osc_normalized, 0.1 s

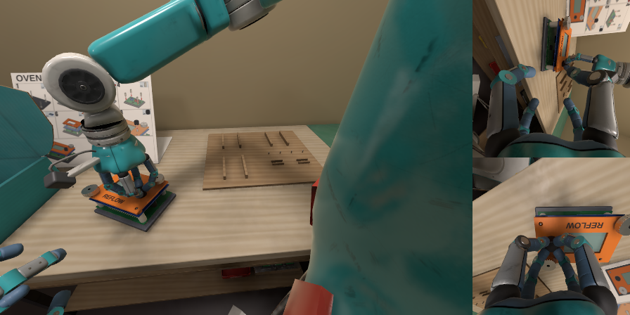R 437 -143 84, 1 0 -100, 87 -49 0, 13, tips 0 -13 122, 14 0 121, 0 14 122, -13 0 121. L 367 14 113, 44 -76 -48, 78 5 63, 66, tips 0 40 123, 40 0 123, 0 -40 123, -40 0 123. Base. Head -55 36. Camera 127 -72 343, 46 -66 -59, -82 -57 0

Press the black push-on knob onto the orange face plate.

[0.000, 0.000, -0.006, 0.000, 0.000, 0.000, 1.00, 0.000, -0.076, 0.050, 0.100, 0.000, 0.075, 0.000, 0.103, 0.078, -0.104, 0.000, 0.079, 0.000, 0.000, 0.000, 0.000, 0.000, 0.000, -0.05, 0.000, 0.000, 0.000, 0.000, 0.000, 0.000, 0.000, 0.000, 0.000, 0.000, 0.000, 0.000, 0.000, 0.000, 0.000, 0.000, 0.000]
